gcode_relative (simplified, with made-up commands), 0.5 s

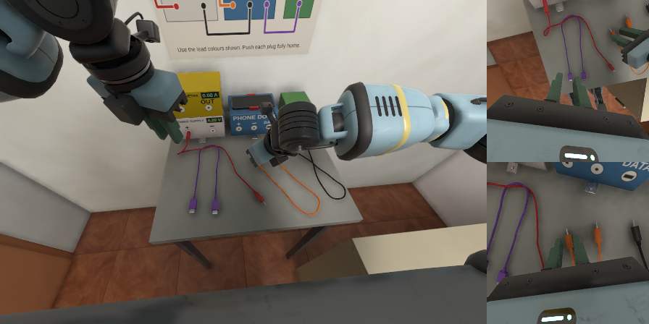R 532 -77 35, 41 23 -88, 50 -87 0, 21. L 468 111 201, 16 -6 -99, -41 -91 -1, 21. Base. Head -5 52. Camera 213 -7 426, 61 -5 -79, -9 -100 0

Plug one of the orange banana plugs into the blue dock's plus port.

T1 G91 G1 X0.1 Y-1.1 Z-18.0
